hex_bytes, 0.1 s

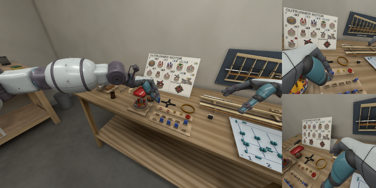R 414 265 368, -66 74 15, 24 1 97, 119, tips 21 -14 152, 30 130 154, 6 130 155. L 87 317 460, 59 75 -30, -44 -1 -90, 0, tips 21 -48 152, 25 -68 154, 9 -54 81. Base. Head 29 32. Camera 442, 0 54 84, 100 0 0

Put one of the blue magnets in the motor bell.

8008008008008008000008008008008008008008008008007258127317B27F2860FFF8008008008008008008007F37F8800800800800800
